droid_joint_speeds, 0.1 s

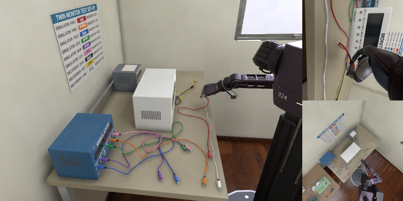R joints -60 2 54 130 -148 29 135, 108 -493 76, 2 -75 -66, 100 0 3, 3, tips 16 28 90, 17 48 92, 6 38 52, -9 37 46, -18 36 42. Torso joints 713. Base. Camera 781 390 666, -31 -81 -49, -92 38 -4

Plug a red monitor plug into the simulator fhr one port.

[0.01, -0.01, 0.00, 0.01, -0.01, 0.02, -0.01, 1.00, 0.000, 0.000, 0.000, 0.000, 0.000, 0.000, 0.000, 0.000, 0.000, 0.000, 0.000, 0.000, 0.000, 0.000, 0.000, 0.000, 0.005, 0.004, 0.03]
